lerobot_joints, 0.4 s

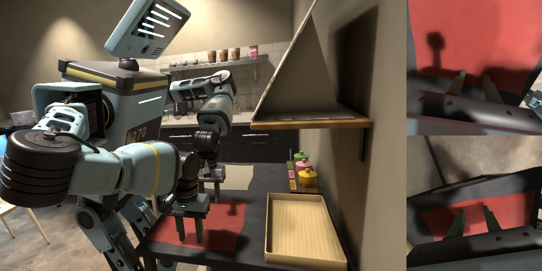R joints 102 62 -109 129 -109 72 -17, 343 -263 13, 0 1 -100, -100 2 0, 40. L joints 116 -4 -121 100 93 -57 10, 348 -62 14, -1 -2 -100, -100 1 1, 40. Torso joints 466. Base. Camera 565 -802 438, -28 93 -24, 96 26 -9
{"right_j1.pos": 101.7, "right_j2.pos": 61.6, "right_j3.pos": -109.4, "right_j4.pos": 129.2, "right_j5.pos": -109.3, "right_j6.pos": 72.2, "right_j7.pos": -17.5, "right_grip.pos": 36, "left_j1.pos": 116.4, "left_j2.pos": -3.6, "left_j3.pos": -120.8, "left_j4.pos": 100.3, "left_j5.pos": 93.1, "left_j6.pos": -56.5, "left_j7.pos": 10.1, "left_grip.pos": 36, "t1.pos": 465.8, "forward.pos": 0.0, "left.pos": 0.0, "turn_left.pos": 0.0}

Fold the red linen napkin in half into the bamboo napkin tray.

{"right_j1.pos": 101.3, "right_j2.pos": 61.6, "right_j3.pos": -109.5, "right_j4.pos": 128.8, "right_j5.pos": -109.7, "right_j6.pos": 71.8, "right_j7.pos": -17.7, "right_grip.pos": 1, "left_j1.pos": 116.0, "left_j2.pos": -3.7, "left_j3.pos": -121.1, "left_j4.pos": 100.1, "left_j5.pos": 92.8, "left_j6.pos": -56.3, "left_j7.pos": 10.6, "left_grip.pos": 1, "t1.pos": 465.0, "forward.pos": 0.0, "left.pos": -0.1, "turn_left.pos": 0.0}
